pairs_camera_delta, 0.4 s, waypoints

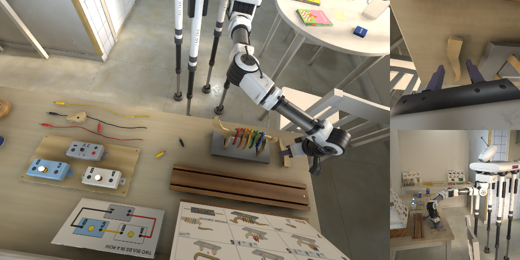R 396 96 748, -12 27 95, -98 13 -16, 52. Base. Camera 1432, 8 -47 -88

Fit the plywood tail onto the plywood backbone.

position x=-2 y=+8 z=+23 rotation rx=+0.7 ry=+0.2 rz=-0.1 | base forward=+0 left=+0 turn_left=+0.0
